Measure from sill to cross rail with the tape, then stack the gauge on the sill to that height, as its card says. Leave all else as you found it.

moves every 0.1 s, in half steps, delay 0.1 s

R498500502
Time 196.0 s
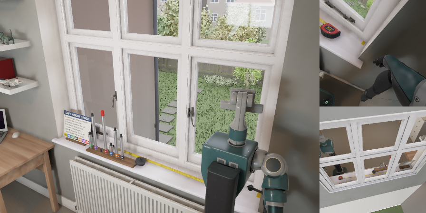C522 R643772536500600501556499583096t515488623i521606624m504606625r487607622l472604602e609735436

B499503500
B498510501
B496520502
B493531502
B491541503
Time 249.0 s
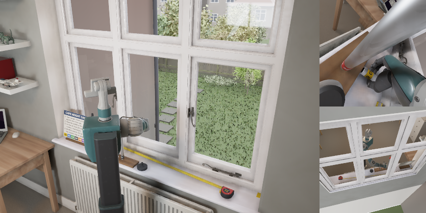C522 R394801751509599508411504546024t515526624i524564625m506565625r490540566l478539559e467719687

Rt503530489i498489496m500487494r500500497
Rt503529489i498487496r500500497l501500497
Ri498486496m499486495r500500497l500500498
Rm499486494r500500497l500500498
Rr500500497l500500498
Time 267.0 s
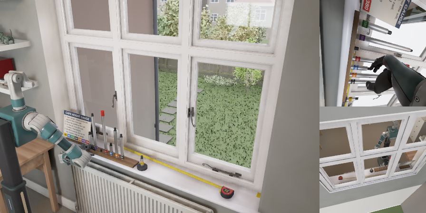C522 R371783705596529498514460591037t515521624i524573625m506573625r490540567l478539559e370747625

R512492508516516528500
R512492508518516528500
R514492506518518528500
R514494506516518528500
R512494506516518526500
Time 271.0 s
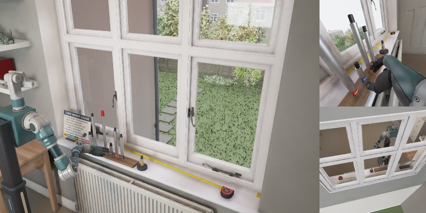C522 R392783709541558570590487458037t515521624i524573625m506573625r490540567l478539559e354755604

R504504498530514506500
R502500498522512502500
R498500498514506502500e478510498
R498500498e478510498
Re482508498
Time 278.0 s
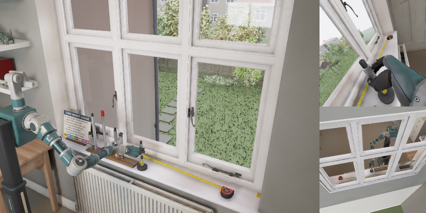C522 R464763682547545576586498449018t515532623i523564625m506565625r490543556l478542551e373736591

hold
hold
Rt501527489m500484493
hold
hold
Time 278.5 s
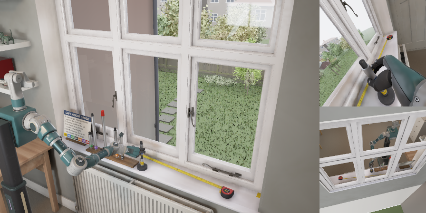C522 R465764682547545576586498448018t515532623i523564625m506565625r490543556l478542551e373736592

hold
R496498500498500500500
R496502500
R496506500498500500500
R496510500498500500500t502527489i499487496
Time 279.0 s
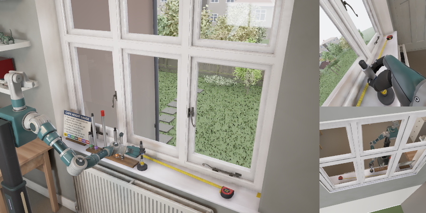C522 R465764682547546576586498448018t514532623i523564625m507565625r490543556l478542551e373736592

R496508498
R496508498
R496508498
R496508500
R496508500t502526490i498488496m498485493
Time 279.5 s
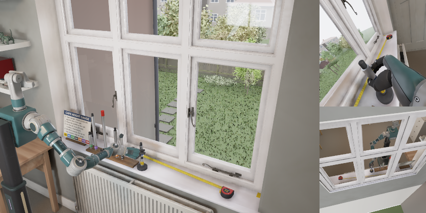C522 R464767682547547575586498448018t515532623i524564625m507565625r490543556l478542551e372737593

R498508500
R498506500
R498506500
R496508498
R496508498
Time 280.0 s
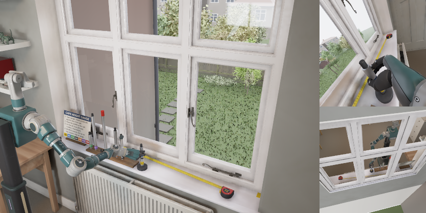C522 R465770683547546575586498448018t514531624i524564625m505565625r490543556l478542551e371739594

R496508500
R498506500
R498506500e504500502
R498506498t503526489e504500502
R496506498e500502504
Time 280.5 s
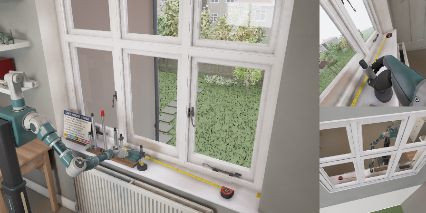C522 R465773682547546575586497448018t515531624i524564625m505565625r490543556l478542551e370740594

R496508498
R496510500t502527489i497487496
R498498500
hold
hold
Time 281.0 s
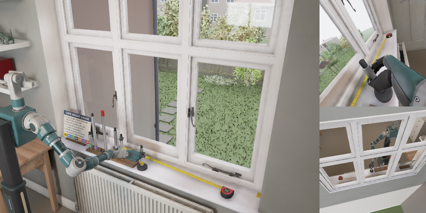C522 R465773682547546575586497449018t515532623i523564625m505565625r490543556l478542551e370740595

Ri499486495m500484494
hold
hold
Rt501516495i498492498m500491497
R496498498t500502500i499500500m500499500
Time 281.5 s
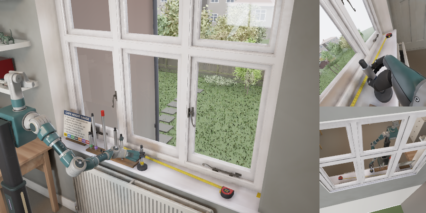C522 R465773682547546575586497448018t515532623i524564625m505565625r490543556l478542551e370740595

Rt500499500i499501500m500501500
Rt500499500i500502500m500502500
Rt500499500i500502500
Rt500498500i500502500m500502500
Rt500491500i500507500m500508500r500498502l500499501
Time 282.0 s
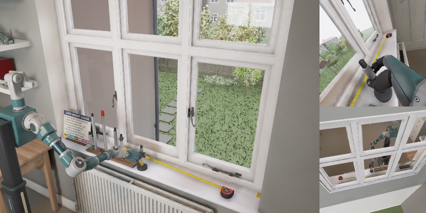C522 R464773682547547575586498448023t515529624i524567625m505568625r490543556l478542551e370740594

Rt500488500i500510500m501511500r500499504l501498505
Rm501507500r500497505l500499504
Rm501503500r500499506l500499503
Rl500500502
Rr500501503
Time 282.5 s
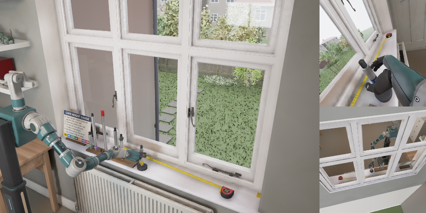C522 R464773682547547575586498448045t515517624i524577625m506577625r490540563l478540555e370740594

R496496498r500500502l501500502
R494494492r500500502
R486486480l500500502
R476476462l500500502
R464470456
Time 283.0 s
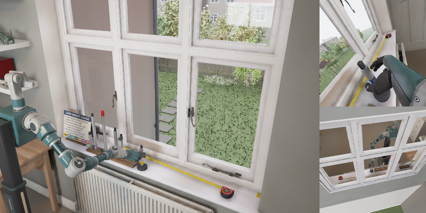C522 R463771679547547575586498448045t515517624i524577625m506577625r490540566l478540558e370739592

R454470464e470498456
R442478488e462516474
R424490518502500498500e462528492
R412498541504500498500e460538506
R408502549506500498500e458542516
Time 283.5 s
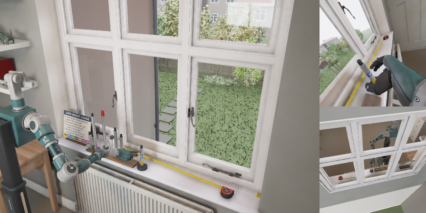C522 R447766676547546576586498448045t515517624i524577625m506577625r490540566l478539559e362740582

R406500551e458542520
R406500551504500498500e458542524
R408502551504500498500i500499500m500499500e458540528
R408502553504500498500e456538532
R408500553504500496500t500502500e454538536
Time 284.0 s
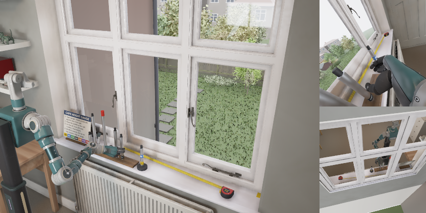C522 R422766690548542577585498448045t515517624i524577625m506577625r490540566l478539559e350752588

R408500555506500498500t500507500i500497500m500497500r500500499l501500499e452536538
R408500555506500498500t500501500i500499500m500499500r500500501l501500500e452532540
R408500555504498498500e452530542
R410502553504498498500t500498500r500500501e450528544
R410502553504500498500e450524544
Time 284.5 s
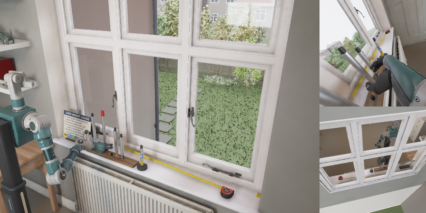C522 R398766705549538579585499448041t515519624i524575625m506575625r490540566l479539559e337761600

R408500553504500498500t500501500i500499500m500499500e450520546
R408500555504500498500t500506499i500496499m500496499r500500498l500500499e454516546
R408502553504500498500t500501500i500499500m500499500r500500499l500500501e466512546
R410502553504498498500t500506500i500497500m500497500r500500499l500500499e466510546
R410502553506498498500t500499500i500501500m500500501r500500501l500500501e458508548
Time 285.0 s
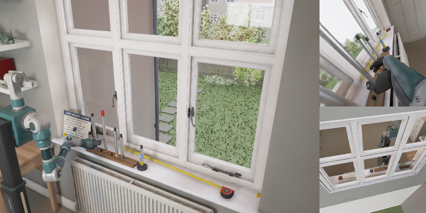C522 R373767720550535580585499447036t515521624i524573625m506573625r490540565l479539559e324767613

R408500553t500499500e452506552
R410500553504500498500i500501500e452502552
R414500551504500498500t500499501e458500550
R428500542e486498544
R450500528502498500500i500499500e512498534
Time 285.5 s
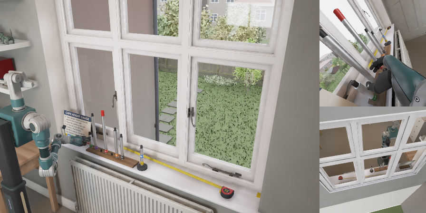C522 R350768734550531581585500448037t515521624i524573625m506573626r490540566l479539560e312768627

R472500514e522498522
R488502504502500500500e522500512
R496500500e516500506
Re508500502
hold
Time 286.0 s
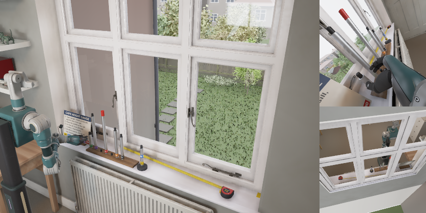C522 R345768737550529581585500448037t515521625i524572625m506573626r490540566l479539560e316768633

hold
hold
hold
R500502506
R506504514
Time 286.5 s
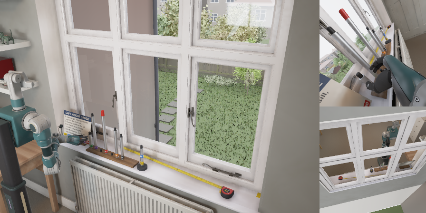C522 R345768737550530581585500448037t515521625i524572625m506573626r490540566l479539560e316768633

R514510526
R520514536500500498500
R522514540
R520514538
R514510528e518492528
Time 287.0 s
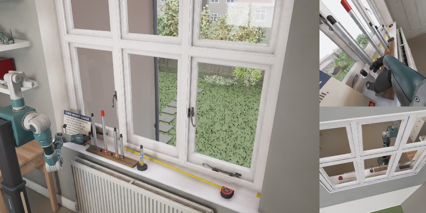C522 R351771746550529581585500448037t515521625i524572625m506573626r490540566l479539560e318767640

R508506518e522494520
Re514498510
R500500500
hold
Rt500504499i500498500m500496499
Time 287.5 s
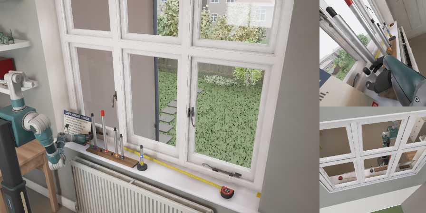C522 R353772750550529581585500448037t515521625i524572625m506573626r490540566l479539560e321765644

Rt500509499i500492500m500491499
Rt500511500i500489501m500489500
Rt501507499i500498500m500497499r500500499l500500499
Rt502516495i499494498m500493497r500500497l500500498
Rt503528489i498489495m499488494l501500497
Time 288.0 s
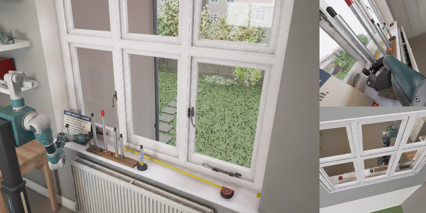C522 R353772750550529581585500448022t515529624i524566626m506566625r490540566l479539559e321765644

Rt503528489i498486495m499486494r500500497
Rt503528489i498485495m499484493r500500497l501501498
Rm500484493r500500497l500500498
Rr500500497l500500498
Rr500500497l500500498
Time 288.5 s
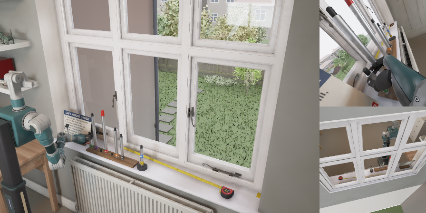C522 R353772750550529581585500448019t515531624i523565625m506565625r490540561l479540555e321765644

hold
R498492500t503529488m499485494r500501497l500501498
R498482500
R498468500
R496458496r500501499l500501498
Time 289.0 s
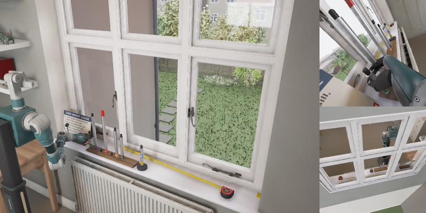C522 R353770750550529581585500448019t515531624i523565625m506564625r490541557l478541552e321765644

R484462476
R474474454
R482482440r499501499
R502480436
R536474440e536502446
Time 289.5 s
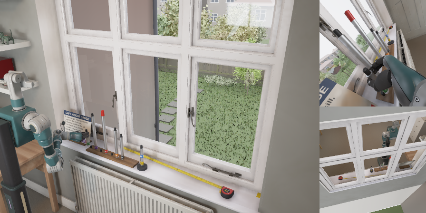C522 R349762740550529582585500448018t515531624i523565625m506564625r490542556l478542551e320767637

R568468446e554498450
R584464447e556494450
R586462447e554492450
R584460447e556488452
R582460447e556484452
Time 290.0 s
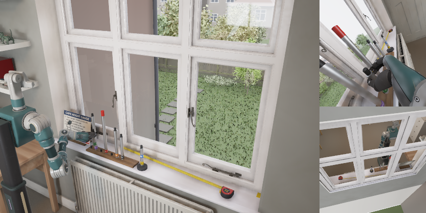C522 R369753725550529582585500448018t515531624i523565625m506564625r490542556l478542551e332766623

R582462447e556480450
R584462447e556476450
R584462447500502500500e554470450
R584462447e554466450
R584460447e554462448
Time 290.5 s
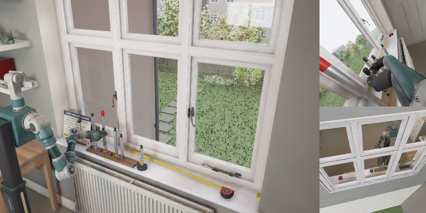C522 R393743710550529582585500448018t515531624i523565625m506564625r490542556l478542551e347760609

R584460447498500500500e552458446
R582460447e548454446
R582462447e544450446
R584462449e540448448
R586462451t502529488r500501500e536448454
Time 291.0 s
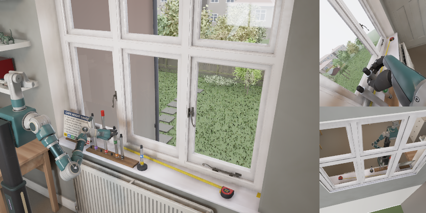C522 R416732696550530582585500448018t515531624i523565625m506564625r490542556l478542551e361748595

R588462457e534450462
R590462463500502500500e532452472
R592464469e532454482
R592468473e532456488
R588476475
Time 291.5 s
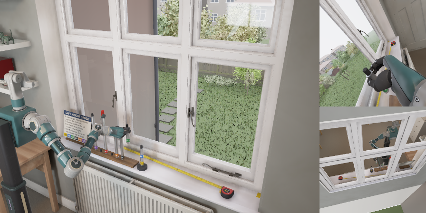C522 R442723686550530581585500448018t515531624i523564625m506564625r490543556l478542551e370735586

R580484479
R568498486e520478502
R556506490500500500500e516482504
R538508494
R520504496
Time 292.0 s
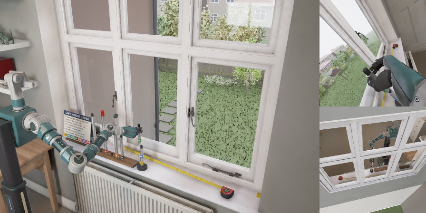C522 R462721682550530581585500448018t515531624i523564625m506564625r490543556l478542551e376728586

R508502498
hold
hold
hold
hold
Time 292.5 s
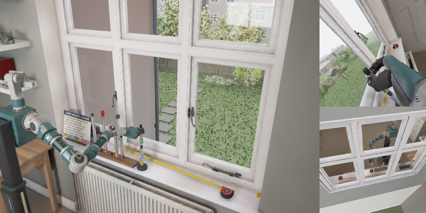C522 R464722681550530581585500448018t515531624i523564625m506564625r490543556l478542551e377727587

hold
hold
Rt502529488i499487496
hold
R496498498
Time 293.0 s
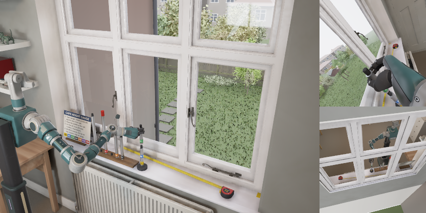C522 R464722682550530581585500448018t515531624i524564625m506565625r490543556l478542551e377727587

hold
hold
hold
R494500500
R492504500
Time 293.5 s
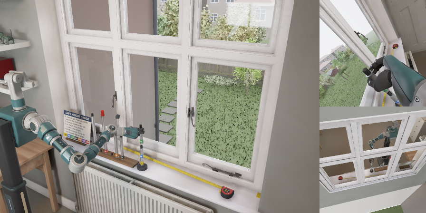C522 R464722681550530581585500448018t515531624i524564625m506565625r490543556l478542551e377727587

R492508500
R494508498
R496508498
R498508500
R498508500
